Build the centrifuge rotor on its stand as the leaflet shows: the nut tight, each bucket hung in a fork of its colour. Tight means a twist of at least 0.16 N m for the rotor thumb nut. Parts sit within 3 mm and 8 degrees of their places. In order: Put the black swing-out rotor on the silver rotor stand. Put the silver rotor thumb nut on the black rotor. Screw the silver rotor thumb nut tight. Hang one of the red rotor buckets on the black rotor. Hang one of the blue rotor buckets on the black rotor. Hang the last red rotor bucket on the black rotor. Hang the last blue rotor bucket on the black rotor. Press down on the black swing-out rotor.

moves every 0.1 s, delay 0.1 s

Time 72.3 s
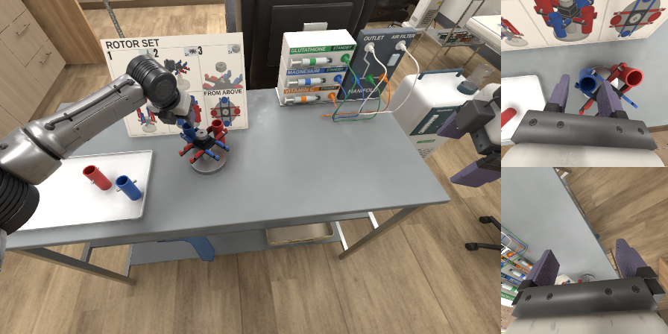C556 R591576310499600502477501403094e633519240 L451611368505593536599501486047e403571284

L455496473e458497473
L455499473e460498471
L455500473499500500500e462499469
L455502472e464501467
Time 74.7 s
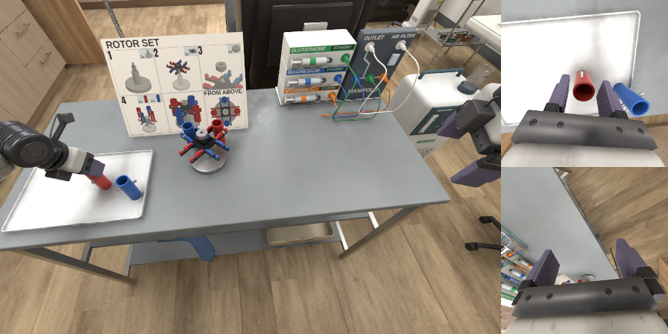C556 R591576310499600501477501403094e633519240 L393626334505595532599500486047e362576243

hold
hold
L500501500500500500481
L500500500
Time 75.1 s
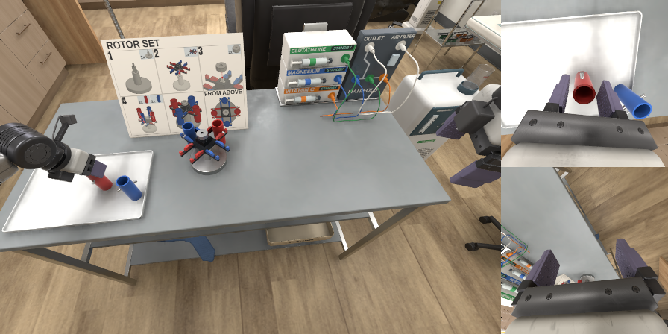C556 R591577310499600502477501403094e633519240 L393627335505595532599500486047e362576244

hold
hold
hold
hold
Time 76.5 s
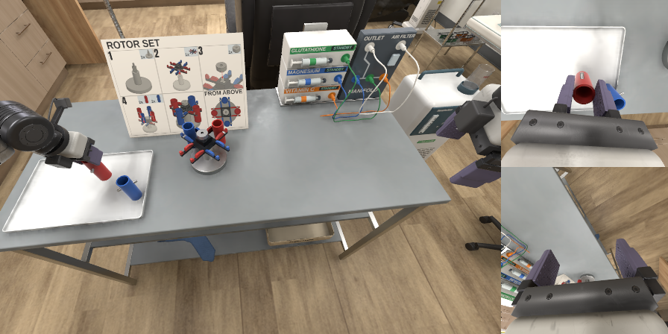C556 R591577310499600501477501403094e634519240 L399615338501595531600500497033e364573247

L551476512499481500500e525487534
L552479511499481500500e529487536
L554481510499481500500
L555483509500480500500
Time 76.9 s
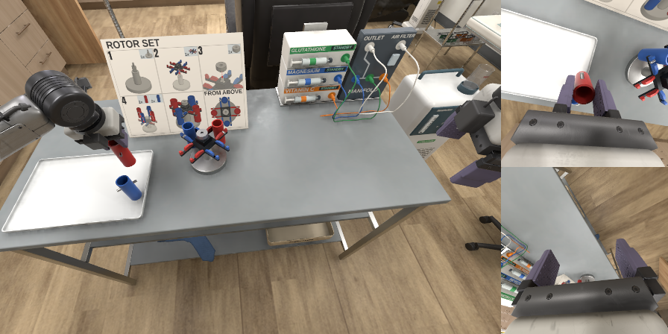C556 R591577310499600501477501403094e633519240 L419605343493595529597500523033e374568262

L555485507501480500500
L555488504501480500500
L556491501501481501500e541491529
L547497498501484501500e534494522
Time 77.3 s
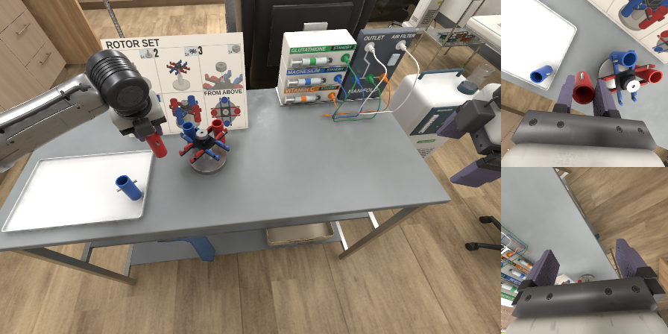C556 R591577310499600501477501403094e633519240 L442600346485595527587500550033e389565276

L532504494502488500500e521500513
L515508493501493500500e510503506
L505505495500497500500
hold
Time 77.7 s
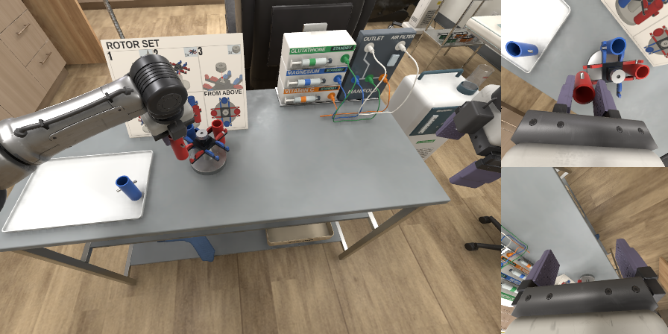C556 R591577310499600501477501403094e633518241 L454601344480595525578500562033e399564282

hold
hold
hold
hold
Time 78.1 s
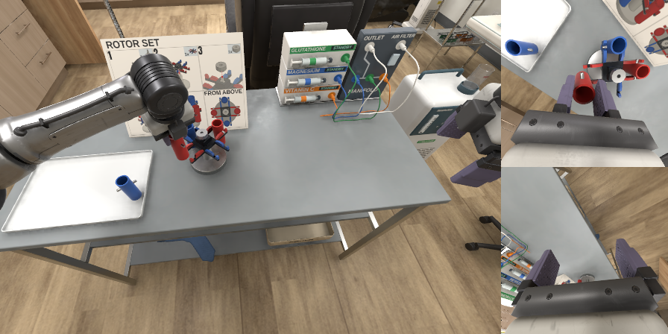C556 R591576310499600502477501403094e633519240 L454601344480595525578500562033e399564282

L499501500
L500507501
L501514503
L503520505
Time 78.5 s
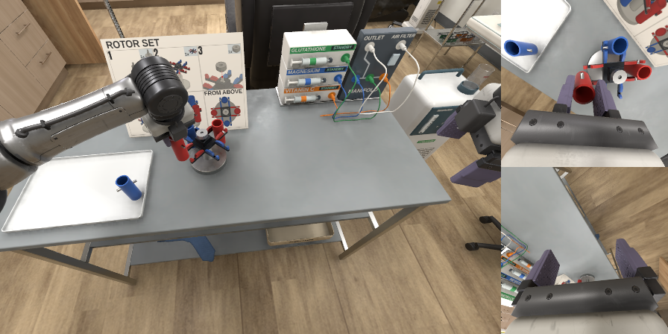C556 R591576310499600502477501403094e633519240 L454603344480595525578500562033e399565282

L505523507
L506525508
L506524508
L504521505
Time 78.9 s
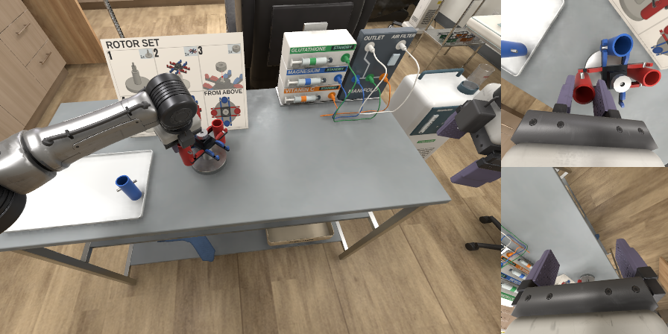C556 R591576310499600501477501403094e633519240 L456612347480595525578500562033e401570284

L502516502
L500512501
L500508500e500500500
L500505500
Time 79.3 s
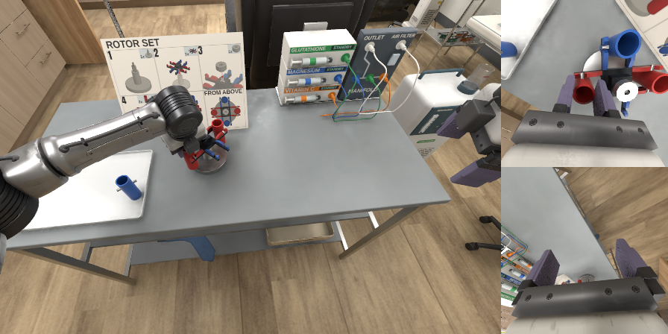C556 R591576310499600501477501403094e633519240 L457619348480595525578500562033e403574285

L500501500
hold
hold
L500501500500500501515
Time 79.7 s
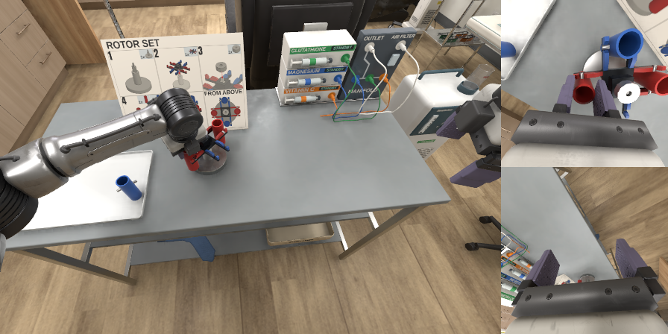C556 R591577310499600502477501403094e633519240 L457620348480595525578500562033e403573284

hold
hold
hold
hold
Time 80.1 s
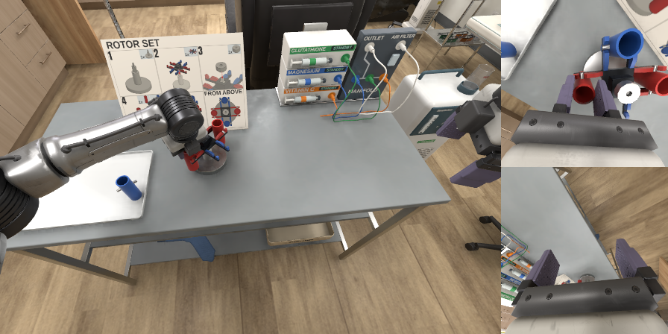C556 R591577310499600502477501403094e633519240 L457620348479594525578501562038e403573285

hold
L501495499
L502488497
L501481494499502499500
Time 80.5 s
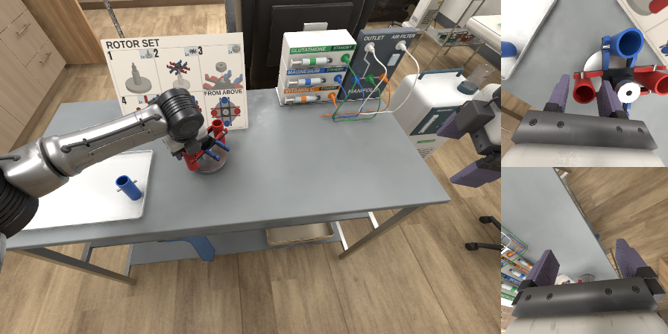C556 R591577310499600501477501403094e633519240 L457619348479594525578501562048e403573285

L497477490499506499500
L487479486498511499500
L474485481498516500500
L462492478498520500500
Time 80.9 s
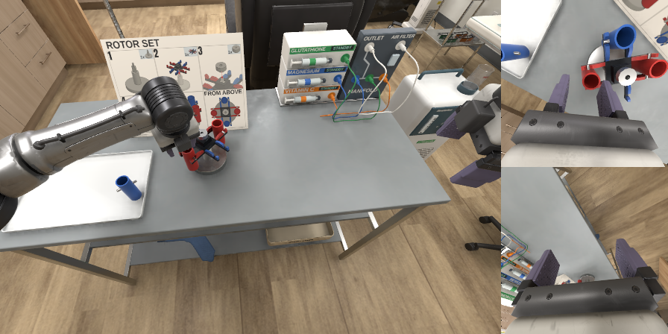C556 R591577310499600502477501403094e633519240 L454610343483595526585501553048e399570282

L457497476498522499500
L456501476498522499500e456500462
L456504477499522499500e459499461
L456507478499522499500
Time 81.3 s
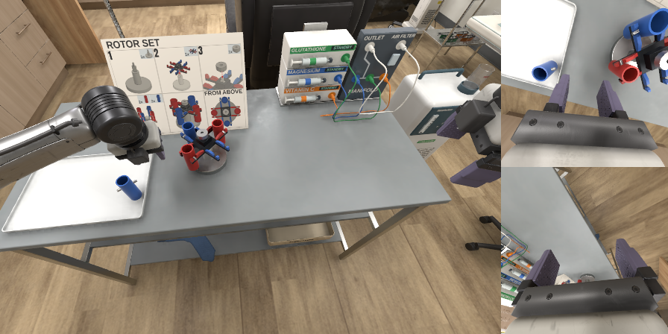C556 R591576310499600502477501403094e634519240 L437609333492596527597501525048e381569269

L457511479500522499500
L463514482500520500500
L473515486501516500500
L484513492500511500500
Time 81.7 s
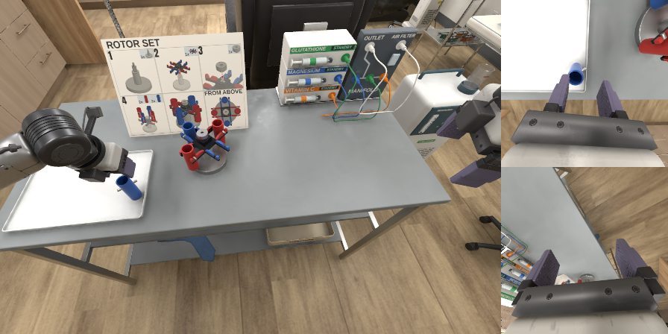C556 R591577310499600501477501403094e634519240 L421614325501596528600500495048e367571252

L493509497500506500500
L498505500
hold
L500500500500500500500
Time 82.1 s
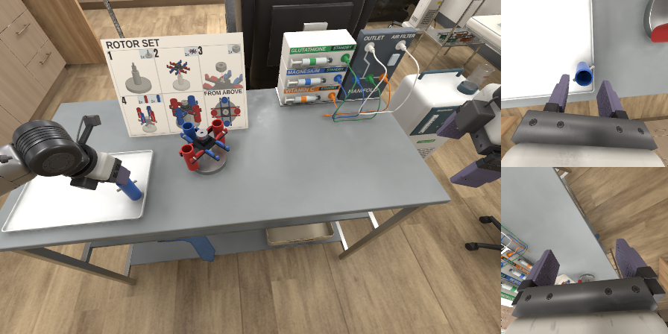C556 R591577310499600502477501403094e633519240 L418617323504596529599500488048e364573247

L500500500
hold
L501507502
L501518506
L501524508
L501522507
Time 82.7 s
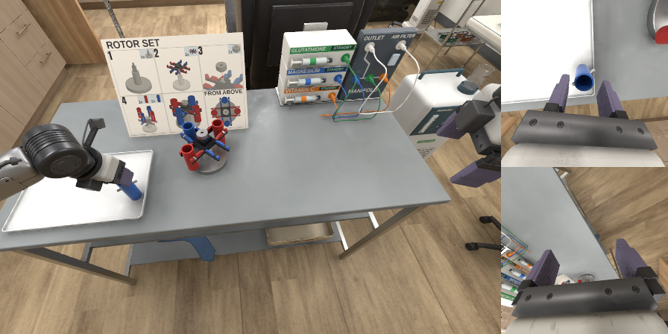C556 R591577310499600501477501403094e633519240 L418622325504596528599500487048e364574248

L501514504
hold
hold
hold
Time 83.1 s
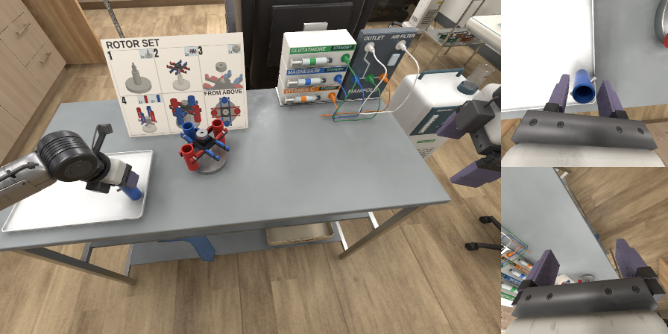C556 R591577310499600502477501403094e633519240 L418627326504596529599500488048e365577249

L499500500500500500481
hold
L500500500
hold
hold
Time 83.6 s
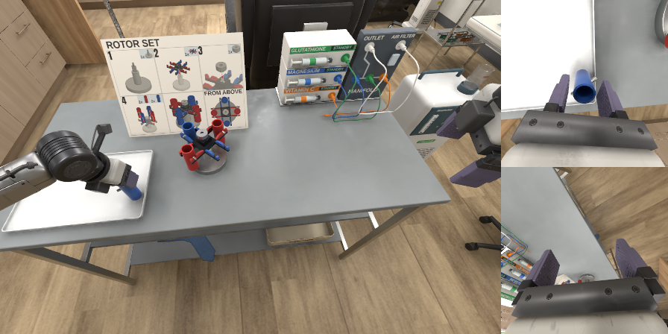C556 R591577310499600501477501403094e633519240 L418627326504596529599500488045e365577249

hold
hold
hold
L500496500500500500495
L500488500
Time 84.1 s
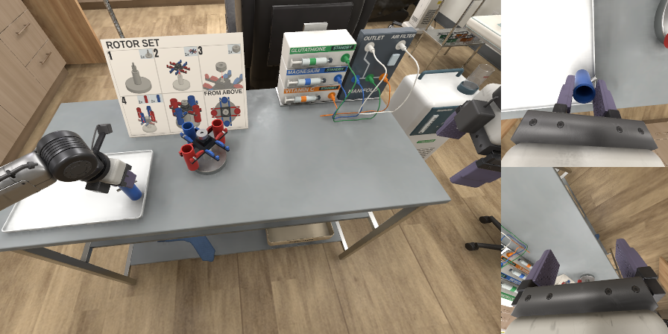C556 R591577310499600502477501403094e633519240 L418627326504596529599500488033e365577249

L502479499
L506472499500499500500e501486503
L517470499500497500500
L531470503500496500500
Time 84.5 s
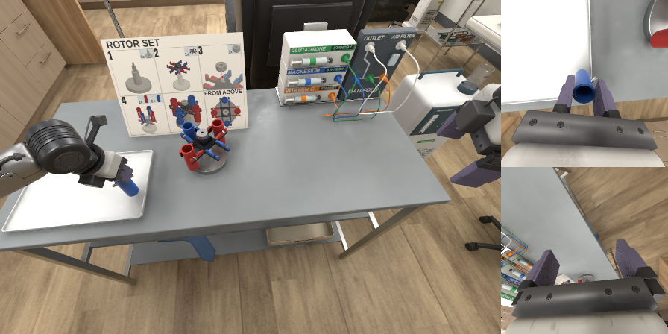C556 R591577310499600501477501403094e633519240 L420618326503596529599500489033e365574250

L542474506500495500500
L548476510500494500500
L550479512500494500500
L551482513500494500500
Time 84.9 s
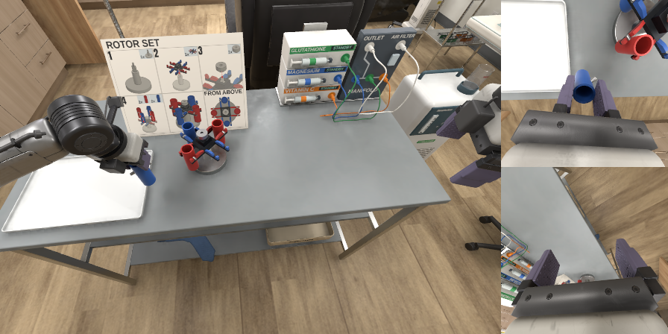C556 R591577310499600501477501403094e633519240 L437607329501596529600500496033e373569260

L552484514500495500500e538490535
L552486515500495500500e542489534
L552488517500494500500e545489532
L552491518500494500500e547491529
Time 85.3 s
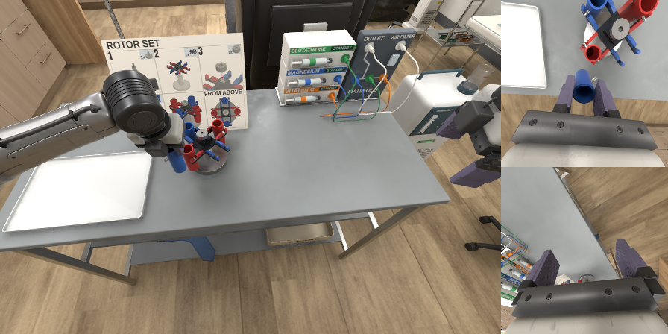C556 R591577310499600501477501403094e633519240 L458601335499596528600500504033e389566275

L551493520501494500500
L550497522501495500500
L541501522501495499500
L526506519
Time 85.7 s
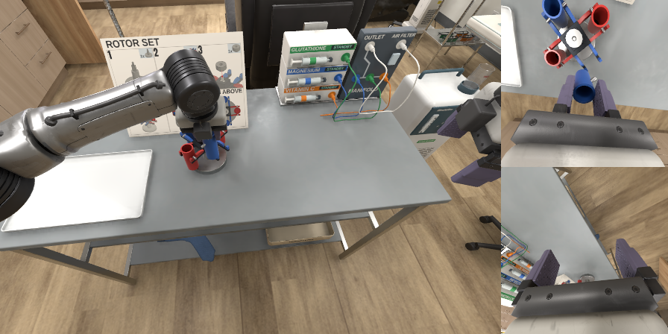C556 R591576310499600501477501403094e633519240 L479598344496596528599500512033e409562287

L511508513500498500500
hold
hold
hold
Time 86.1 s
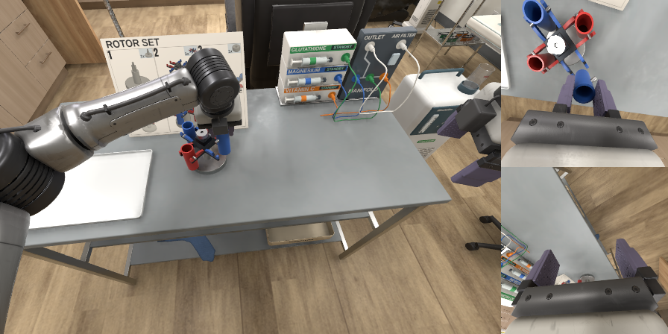C556 R591576310499600501477501403094e633519240 L483601348496596528599500515033e418564290

L500500501
hold
L500500500
L499504500
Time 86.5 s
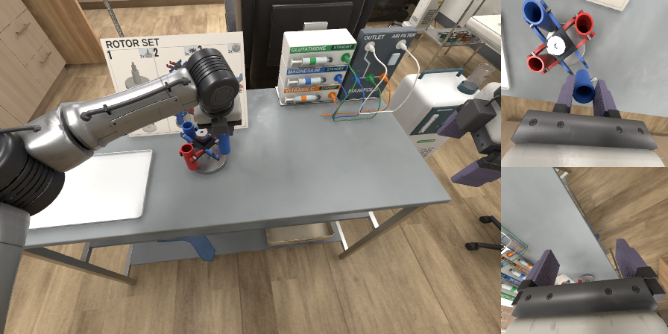C556 R591576310499600501477501403094e633519240 L483601349496596528599500515033e418564290

L498511500500501499500
L497518502
L494522504
L492524506e496509499
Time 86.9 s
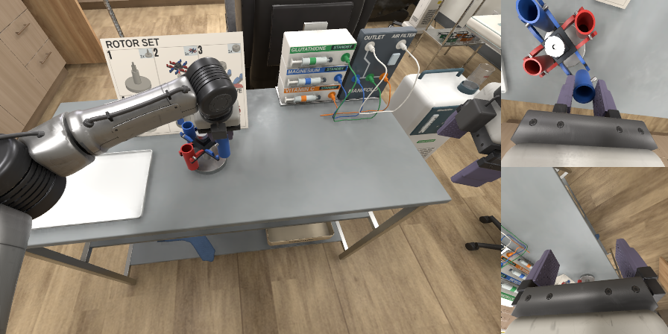C556 R591576310499600501477501403094e633519240 L483606349497596529599499514033e417566290

L491524507
L493522505
L496519502
L499514501
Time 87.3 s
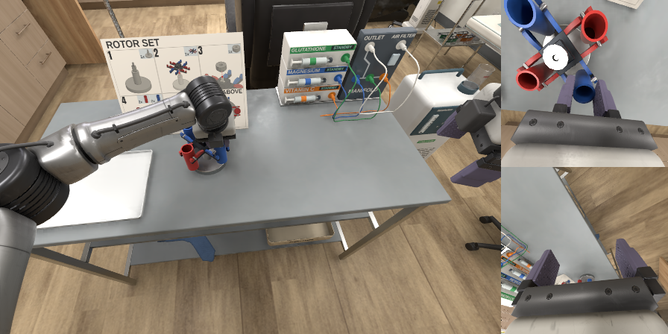C556 R591576310499600502477501403094e633519240 L479616351497596528599499514033e415571290

L500511501
L501507500
hold
hold
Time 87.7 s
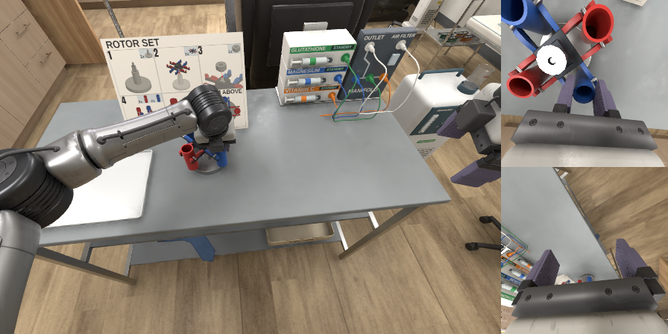C556 R591576310499600501477501403094e633519240 L479620351497596529599499514033e415573290

L500501500500500500528
hold
hold
hold
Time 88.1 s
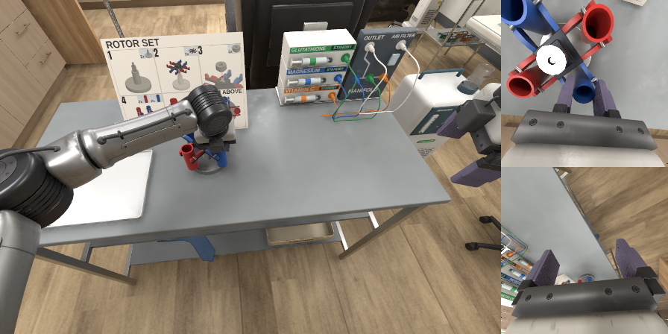C556 R591576310499600502477501403094e633519240 L479620351497596529599499514033e415573290

hold
hold
hold
hold
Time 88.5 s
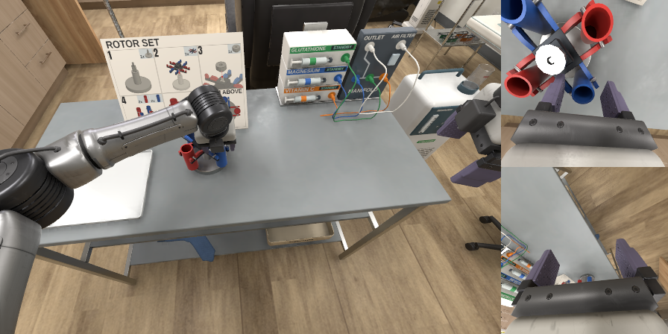C556 R591576310499600501477501403094e633519240 L479620351497596529599499514060e415574290

L499496499
L500488497
L500480494500501500500
L499475492500503500500
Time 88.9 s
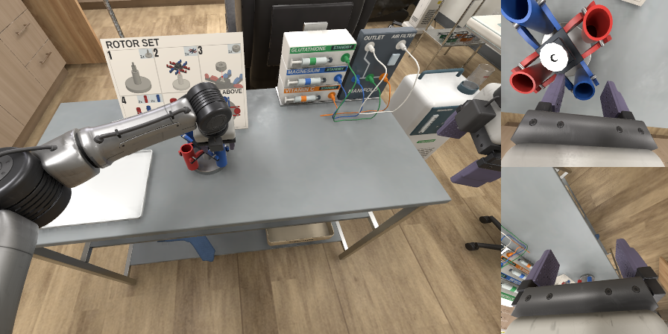C556 R591576310499600501477501403094e633519240 L479617351497596529599499514061e415573290

L495470490501506500500
L491465487502509501500e481480492
L485462484502511501500e477479490
L481461482502512501500e475479488
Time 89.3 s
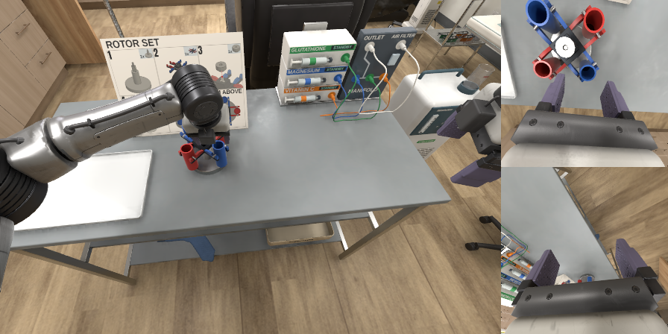C556 R591576310499600501477501403094e633519240 L477604346499595531600500504061e410567288

L479462481503512501500
L477464479503512501500
L478471480503511501500
L481486484502509501500
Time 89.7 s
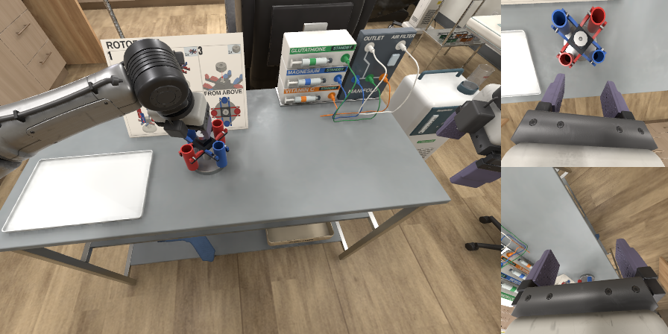C556 R591577310499600502477501403094e633519240 L468589337503594535599501487061e399559282

L487497490501506501500
L494501495
L499500499500501500500
hold
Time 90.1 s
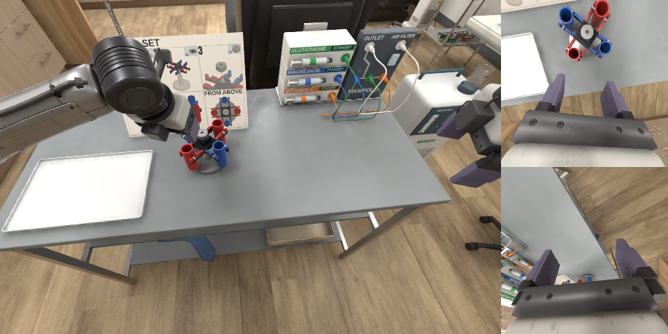C556 R591577310499600501477501403094e633519240 L464587334505593536598503480061e392558277

hold
hold
hold
hold
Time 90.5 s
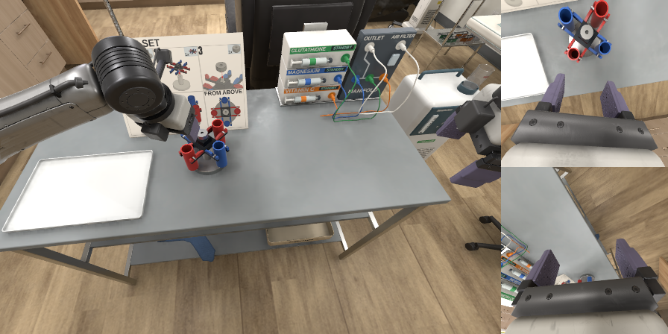C556 R591577310499600502477501403094e633519240 L464587334505593536598503480061e392559277

hold
hold
hold
hold
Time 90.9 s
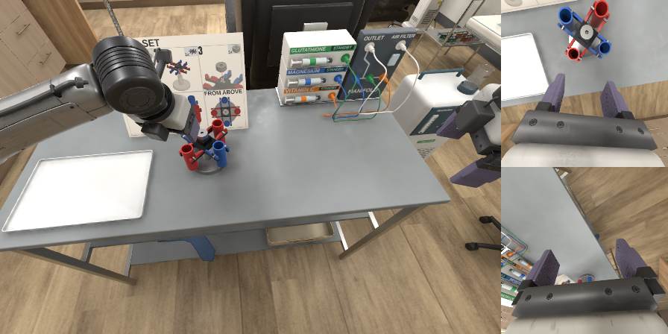C556 R591577310499600501477501403094e633519240 L464587334505593536598503480061e392559277

done
